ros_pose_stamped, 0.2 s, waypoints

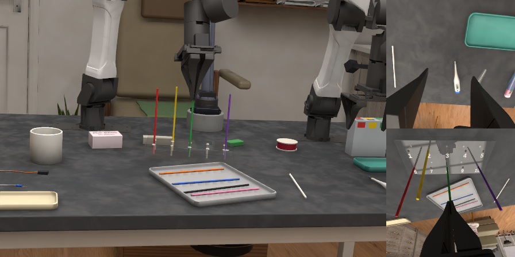R 311 -73 146, 39 4 -92, -10 100 0, 3. L 397 295 118, 0 0 -100, 0 100 0, 75. Camera 1699 -233 399, -97 12 -23, 10 99 7
right_pose: {position: {x: 0.3108, y: -0.0729, z: 0.1461}, orientation: {x: -0.049, y: 0.978, z: 0.010, w: 0.201}}
right_gripper: {position: 0.0027}
left_pose: {position: {x: 0.3965, y: 0.2948, z: 0.1177}, orientation: {x: 0.001, y: -1.000, z: 0.000, w: 0.000}}
left_gripper: {position: 0.0750}

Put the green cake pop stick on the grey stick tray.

right_pose: {position: {x: 0.3118, y: -0.0741, z: 0.1825}, orientation: {x: -0.048, y: 0.978, z: 0.010, w: 0.201}}
right_gripper: {position: 0.0021}
